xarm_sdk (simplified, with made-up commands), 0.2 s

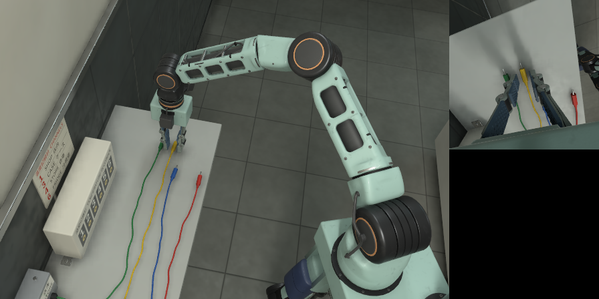R 380 -481 25, 0 1 -100, -91 42 0, 26. Base. Camera 455 337 1123, -16 -57 -81, -98 19 6
arm.set_servo_cartesian([380.1, -481.2, 25.0, 179.8, 0.3, -114.9])
arm.set_gripper_position(160)
base.move(0.0, 0.0, 0.0)

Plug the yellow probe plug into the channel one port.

arm.set_servo_cartesian([380.1, -481.1, 22.5, 179.9, 0.2, -114.9])
base.move(-0.2, 0.1, 0.0)
